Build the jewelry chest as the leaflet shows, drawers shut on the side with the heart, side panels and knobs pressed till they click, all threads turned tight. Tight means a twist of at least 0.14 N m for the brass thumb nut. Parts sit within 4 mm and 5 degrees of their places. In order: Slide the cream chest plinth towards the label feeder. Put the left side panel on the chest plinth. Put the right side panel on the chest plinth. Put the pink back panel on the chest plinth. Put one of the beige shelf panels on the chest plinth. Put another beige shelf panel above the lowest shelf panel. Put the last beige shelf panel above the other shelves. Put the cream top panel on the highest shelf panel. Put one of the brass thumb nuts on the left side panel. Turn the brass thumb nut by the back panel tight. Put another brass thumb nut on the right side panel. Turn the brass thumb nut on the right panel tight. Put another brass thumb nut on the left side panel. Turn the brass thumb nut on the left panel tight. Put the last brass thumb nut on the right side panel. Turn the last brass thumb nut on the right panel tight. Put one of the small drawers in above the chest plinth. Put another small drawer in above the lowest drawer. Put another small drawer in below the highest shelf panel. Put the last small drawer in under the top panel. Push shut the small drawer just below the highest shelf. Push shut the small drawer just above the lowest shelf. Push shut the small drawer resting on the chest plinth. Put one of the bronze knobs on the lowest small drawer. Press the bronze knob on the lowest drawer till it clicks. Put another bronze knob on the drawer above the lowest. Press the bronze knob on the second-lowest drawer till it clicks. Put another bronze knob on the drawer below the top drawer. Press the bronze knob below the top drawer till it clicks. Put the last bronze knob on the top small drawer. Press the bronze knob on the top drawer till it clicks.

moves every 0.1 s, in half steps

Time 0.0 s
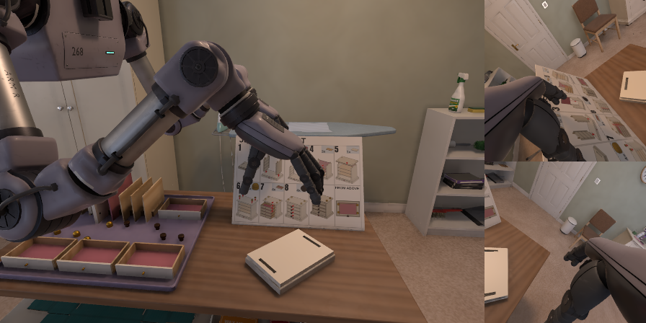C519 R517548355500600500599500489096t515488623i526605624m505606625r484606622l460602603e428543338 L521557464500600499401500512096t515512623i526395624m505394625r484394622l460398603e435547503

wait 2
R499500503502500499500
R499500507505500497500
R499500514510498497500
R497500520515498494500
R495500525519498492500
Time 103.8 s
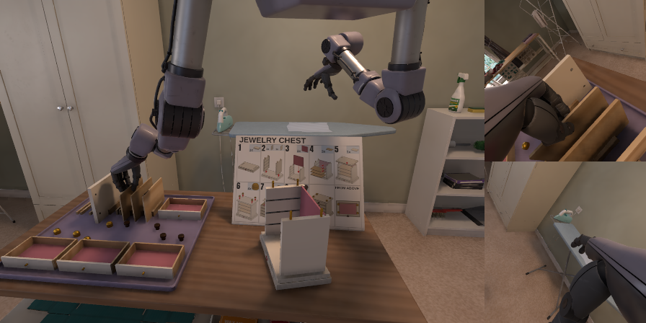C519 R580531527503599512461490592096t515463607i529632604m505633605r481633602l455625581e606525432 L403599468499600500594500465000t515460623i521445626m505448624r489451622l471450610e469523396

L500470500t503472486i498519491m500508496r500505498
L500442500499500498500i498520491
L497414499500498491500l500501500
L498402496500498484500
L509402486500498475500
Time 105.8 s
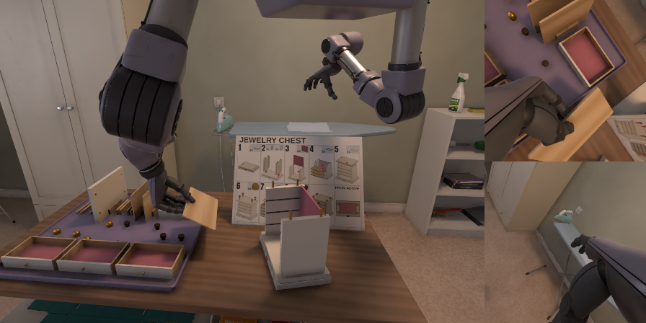C519 R580531527502599512461490592096t515463607i529632604m505633605r481633602l455625581e606525432 L465592423584554509554419476000t515460623i521446626m505449624r489452622l472451610e469511345

L568546423501494463500
L563548423501494463500
L560548422501494463500
L561548419501494463500
L559544423502494465500
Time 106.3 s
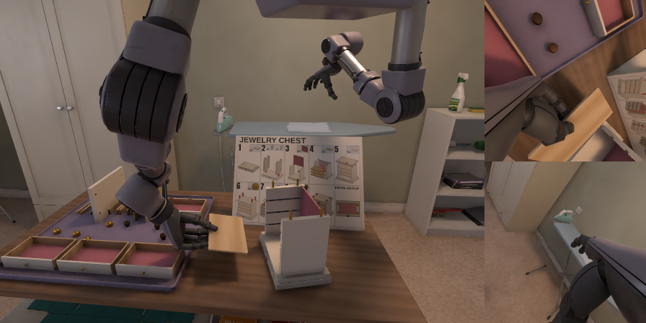C519 R580531527503599512461490592096t515463607i529632604m505633605r481633602l455625581e606525432 L481602404596526513528407477000t515460623i521446626m505449625r489452621l472451610e471509340

L554536435501496468500
L550524462499498478500
L546512484498498488500
L528504497
L510502497
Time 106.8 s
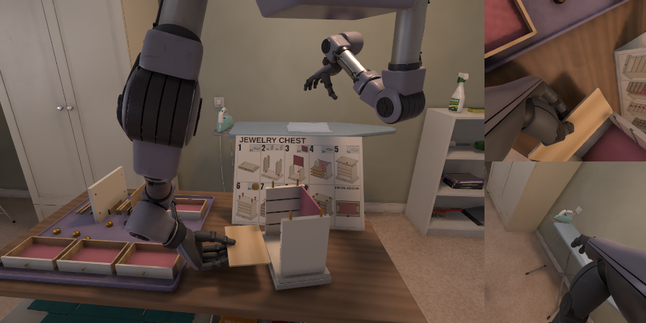C519 R580531527503599512461490592096t515463607i529632604m505633605r481633602l455625581e606525432 L493607395598509516512403478000t515460623i521446626m505449625r489452621l472451610e476511343

hold
hold
L508502502500504496500
L516502505500506491500
L520502507
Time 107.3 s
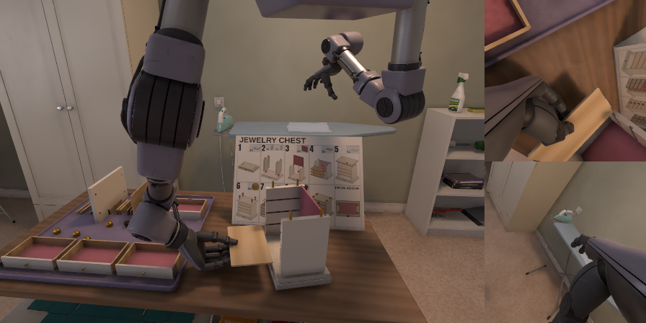C519 R580531527503599512461490592096t515463607i529632604m505633605r481633602l455625581e606525432 L495607396599505513508403478000t515460623i521446626m505449625r489452621l472451610e477512344

L519500506500504496500
L515500503
L511500503500502500500
L508500502
L508500502
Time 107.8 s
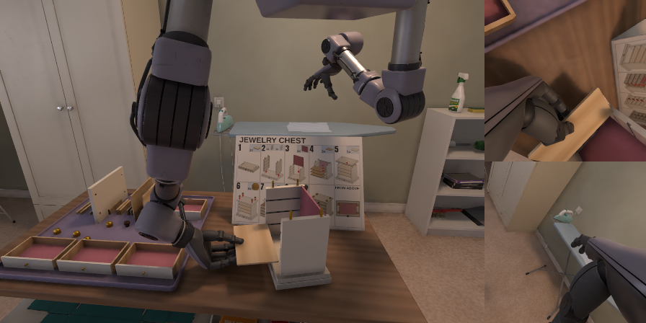C519 R580531527503599512461490592096t515463607i529632604m505633605r481633602l455625581e606525432 L499607397599504512507403478000t515460623i521446626m505449625r489452621l472451610e479513346

L509500500500496500500
L510500497500492500500
L507500496
hold
hold
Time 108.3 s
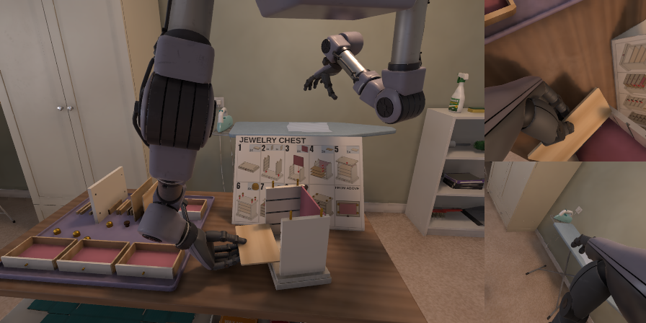C519 R580531527503599512461490592096t515463607i529632604m505633605r481633602l455625581e606525432 L500607397599504515508403478000t515460623i521446626m505449625r489452621l472451610e481513344

hold
L518500499500496500500
L539500502500494500500
L561500504
L569500511
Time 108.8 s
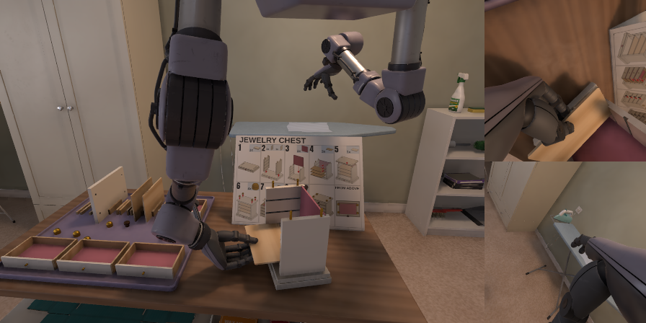C519 R580531527503599512461490592096t515463607i529632604m505633605r481633602l455625581e606525432 L509607397598504518508403478000t515460623i521446626m505449625r489452621l472451610e487512343

L569500511
L561500508
L545500508
L531500506
L520500503t503474488i498520490r500504498
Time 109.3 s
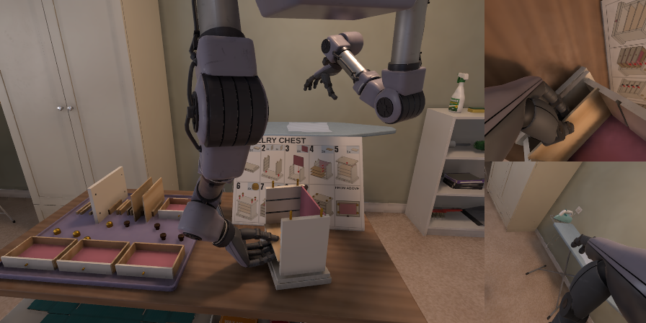C519 R580531527503599512461490592096t515463607i529632604m505633605r481633602l455625581e606525432 L522607399598505518508403478000t515460623i521446626m505449625r489452621l472451610e498512344

L512500501
L509500500
L507500501
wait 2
Lt501486495i499510496m500503499r500502499
Lt500499500i500501500m500501500r500501500
Lt500501500i500499500m500499500r500499500l500499500
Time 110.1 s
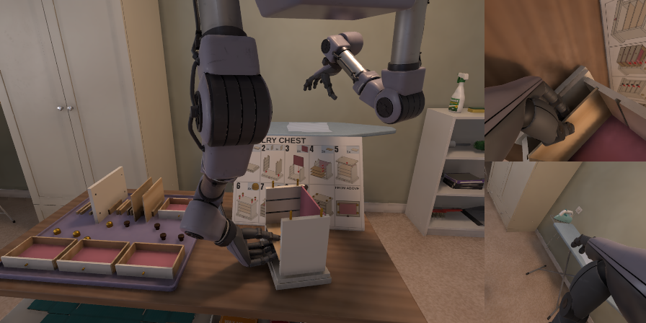C519 R580531527502599512461490592096t515463607i529632604m505633605r481633602l455625581e606525432 L522607399598505517509403478000t515462624i521446626m505449625r489452621l472451610e500512344

Lr500499500
Lt500500499i500499499m500498499r500498500l500498500
Lm500497500l500498500
Lt500504500i500495500m500493500r500495500l499496500
Lt500507500i501493500m500487501r499490500l498493500
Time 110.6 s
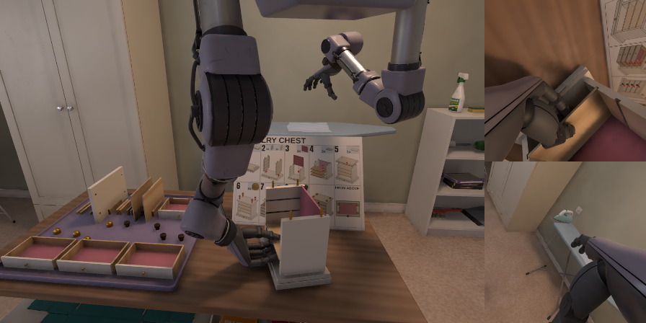C519 R580531527502599512461490592096t515463607i529632604m505633605r481633602l455625581e606525432 L522607399598506518510403478005t515465624i521442625m505449624r489448621l471448609e500512343

Lm500485500r499490500l498490500
Lt500502500i500498500m500485501r500495500l499493500
Lm500484501r499493501l499494500
Lm500483502r499491502
L493508499m500481503r499489502
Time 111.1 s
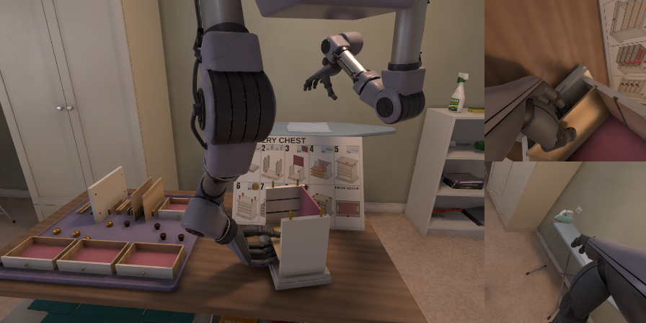C519 R580531527502599512461490592096t515463607i529632604m505633605r481633602l455625581e606525432 L522606399598507518511403479012t515469624i522438625m505445622r488443620l469437610e501511342

L473506496m500480504r499489502
L446502497503502501500m500480504r499489502
L422492503501504511500m500483504r499491502
L408480515501504522500m500497502r500501500
L403472531501504531500m500510500r500505500
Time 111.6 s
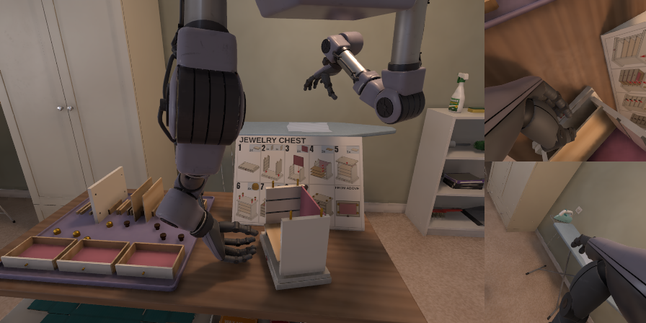C519 R580531527502599512461490592096t515463607i529632604m505633605r481633602l455625581e606525432 L505604401597518515521405478022t515469624i522438625m505426627r487433622l469437610e491510340

L406468544500506534500m500513499
L408466552499506537500r500503500
L409466555499506537500m500504499
L413468558499504537500
L412466561499504537500
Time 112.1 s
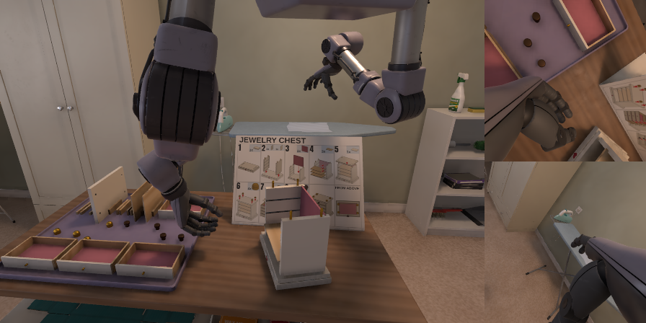C519 R580531527502599512461490592096t515463607i529632604m505633605r481633602l455625581e606525432 L483597413588546511547415477016t515469624i522438625m505438625r488437622l469437610e483509339

L414466564499506537500
L418470562499506537500
L417470565500506538500
L417470565500506538500
L416470568498506539500
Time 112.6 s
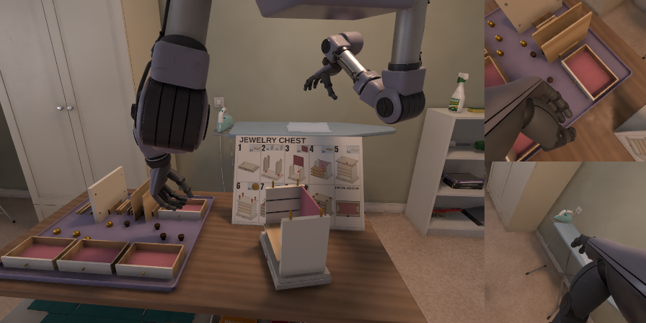C519 R580531527503599512461490592096t515463607i529632604m505633605r481633602l455625581e606525432 L457589431565575506574438474016t515469624i522438625m505438625r488437622l469437610e478514348

L418472567498506538500
L421474568499506537500
L419478569499506537500
L419480569498504539500
L421484569498504539500
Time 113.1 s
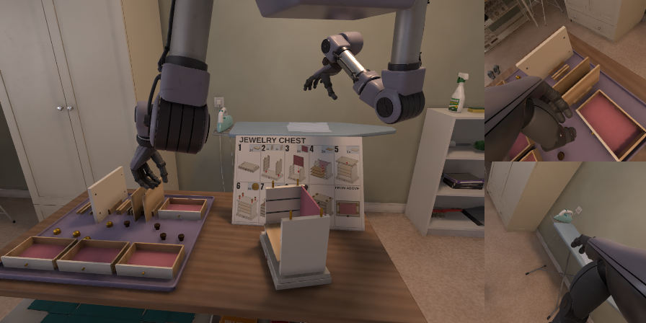C519 R580531527503599512461490592096t515463607i529632604m505633605r481633602l455625581e606525432 L434583449537593502589466470016t515469624i522438625m505438625r488437622l469437610e476521365

L423488568498506539500
L421494569498506539500
L424504570499506537500
L438522558500506534500
L460540540499504528500
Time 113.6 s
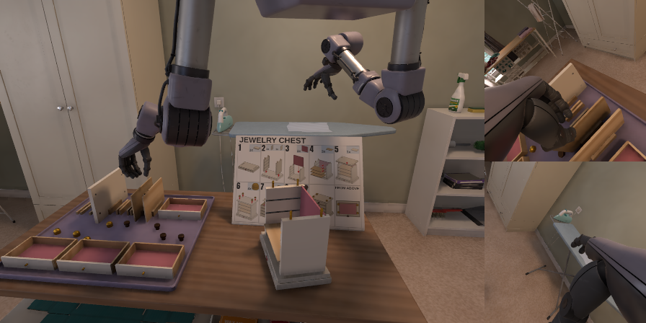C519 R580531527503599512461490592096t515463607i529632604m505633605r481633602l455625581e606525432 L414585466506600501594494466016t515469624i522438625m505438625r488437622l469437610e474524384

L484542517499504519500
hold
hold
L500502500
hold
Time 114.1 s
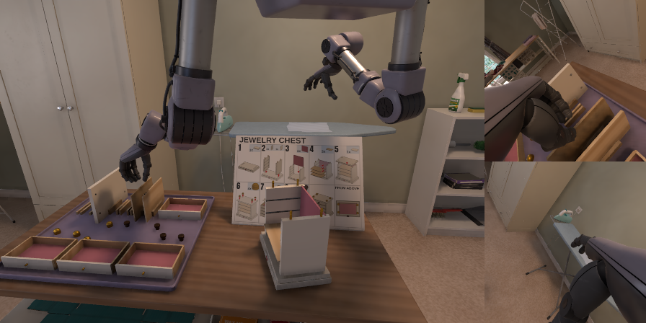C519 R580531527503599512461490592096t515463607i529632604m505633605r481633602l455625581e606525432 L413589467500600500593500464016t515469624i522438625m505438625r488437622l469437610e476525388

hold
L498516501500498500500
L498532501
L500540500
L500540500
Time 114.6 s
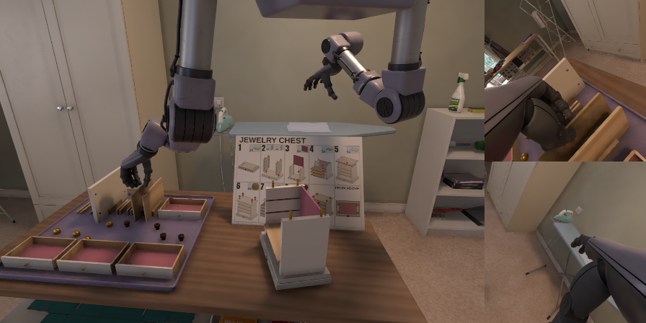C519 R580531527503599512461490592096t515463607i529632604m505633605r481633602l455625581e606525432 L413596467500600500594500465016t515469624i522438625m505438625r488437622l469437610e476525390

L499532498
L500520500
L500510500
hold
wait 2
Lt500499501i500503500m500503500r500505500l501504500
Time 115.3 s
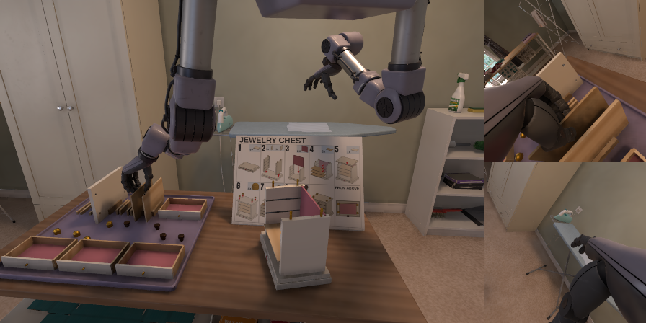C519 R580531527503599512461490592096t515463607i529632604m505633605r481633602l455625581e606525432 L413600467500600500594500465016t515469624i522438625m505438625r488437622l469437610e476525392

Lt500497501i500505500m500505500r501506500l501506500
Lt500496500m500505500r501506499l501506500
Lt500494500i500505500m500505500r501506499l501506500
Lt500495500i500505500m500505500r501506500l501505500
Lt500495500i500505500m500505500
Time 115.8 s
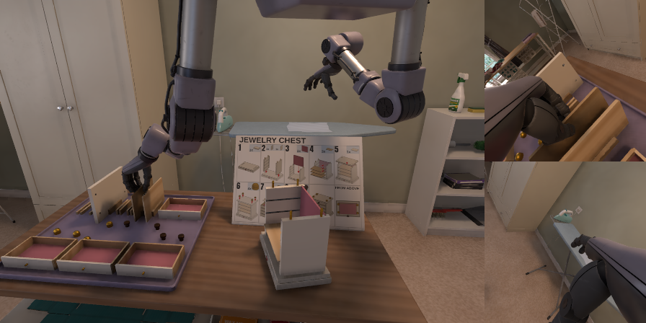C519 R580531527503599512461490592096t515463607i529632604m505633605r481633602l455625581e606525432 L413600467500600500594500465003t515463625i521445626m505446625r489448622l471446610e476525392

Lt500495498i500503499m500501499r500504500l501504500
Lt502483493i499509496m500503498
Lt503472487i499515493m500505497
Lt504471485i499518491m500507496
L500484500t504472486i498519491m500508496r500501500
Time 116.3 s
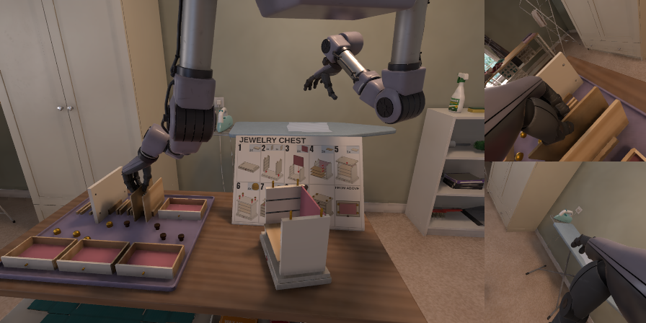C519 R580531527503599512461490592096t515463607i529632604m505633605r481633602l455625581e606525432 L413600467500600500594500465000t515459623i521445625m505447624r489450622l471450610e476525392

L500458500r500505498
L497430499500500496500
L495410496502500487500
L494402485503498480500
L497402472504498473500
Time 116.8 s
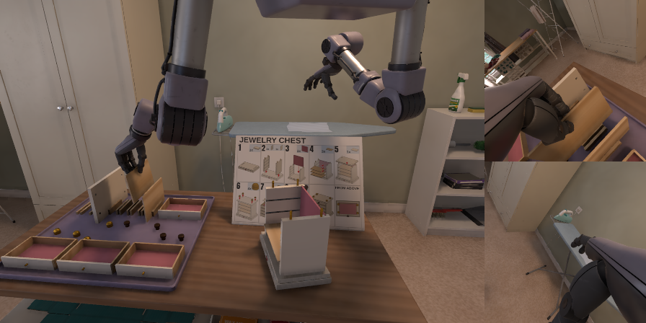C519 R580531527502599512461490592096t515463607i529632604m505633605r481633602l455625581e606525432 L412579465510599502594492467000t515459623i521445625m505448624r489451622l471450610e472524385

L511410458503498467500
L528424442502498465500
L548450433502498465500
L564478429503498464500
L573502429502498462500
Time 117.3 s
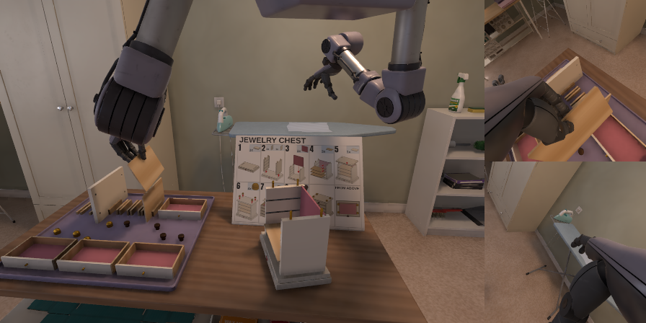C519 R580531527502599511461490592096t515463607i529632604m505633605r481633602l455625581e606525432 L425565449539592506588465468000t515459623i521445625m505448624r489451622l471450610e457515363

L577520432502496462500
L575530437501496463500
L578538438501496463500
L573542441501496463500
L574548440500496462500t503473487i498520491r500505497
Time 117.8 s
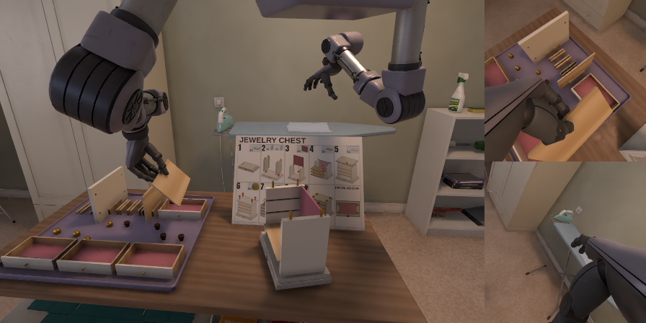C519 R580531527502599511461490592096t515463607i529632604m505633605r481633602l455625581e606525432 L445573433566575508573439470000t515459623i521445625m505448624r489451622l471450610e455505344

L572550439501496463500
L572550439501496463500
L568550436499496464500
L568550436499496464500
L567550435499496464500
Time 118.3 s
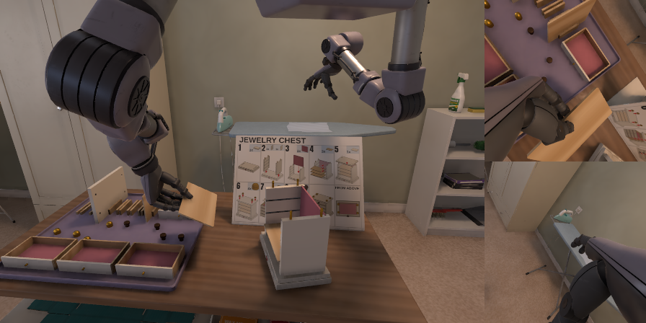C519 R580531527503599512461490592096t515463607i529632604m505633605r481633602l455625581e606525432 L465586417586550510551418472000t515459623i521445626m505448624r489452621l471450610e460501336

L568550432498494462500
L565546431496494463500
L565544431496494463500
L564538434497494465500
L562530442498496467500
